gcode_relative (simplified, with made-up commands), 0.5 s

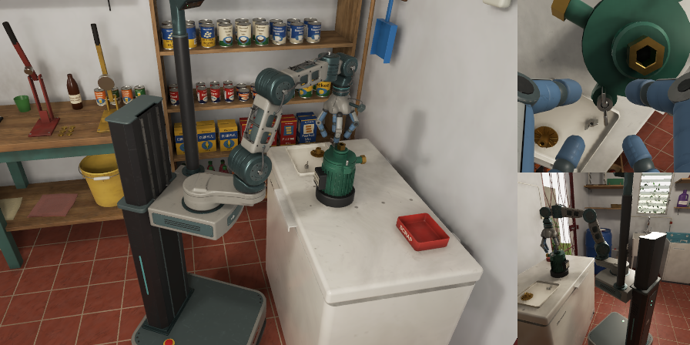R 460 333 247, 0 1 -100, -97 -23 -1, 61, tips 0 -40 158, 40 0 157, 0 40 158, -40 0 157. Base. Camera 589 -1018 927, -25 80 -54, 95 31 1

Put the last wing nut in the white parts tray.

G91 G1 X-0.1 Y0.1 Z3.8 A1.3 B0.3 C-14.4 S61.7
